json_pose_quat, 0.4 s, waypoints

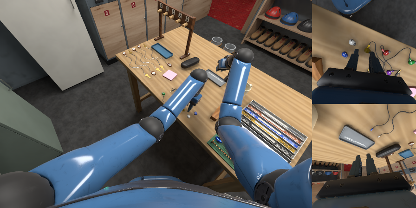R 732 -391 129, 59 -3 -81, 6 100 1, 17. L 523 -179 31, -7 7 -100, 67 75 0, 33. Camera 102 -1 686, 56 -1 -83, -1 -100 0
{"right": {"position": [0.732, -0.391, 0.129], "rotation": [0.310, 0.032, 0.950, -0.003], "gripper": 0.017}, "left": {"position": [0.523, -0.179, 0.031], "rotation": [0.046, -0.355, -0.933, -0.020], "gripper": 0.033}}

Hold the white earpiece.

{"left": {"position": [0.487, -0.198, 0.043], "rotation": [0.047, -0.355, -0.933, -0.020]}}
